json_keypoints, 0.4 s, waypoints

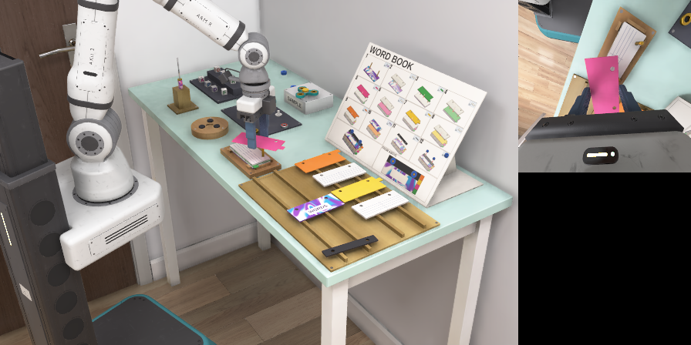R 336 -280 91, 0 0 -100, 97 26 0, 53. Base. Camera -639 -1231 810, 61 60 -51, 68 -73 -4
{"arm": {"points": [336.0, -279.9, 211.2, 301.3, -289.3, 91.0, 371.6, -270.5, 91.3]}, "base": [0.0, 0.0, 0.000]}

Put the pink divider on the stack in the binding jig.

{"arm": {"points": [354.3, -239.1, 204.7, 319.2, -231.3, 84.6, 390.0, -246.8, 84.8]}, "base": [0.0, 0.0, 0.001]}
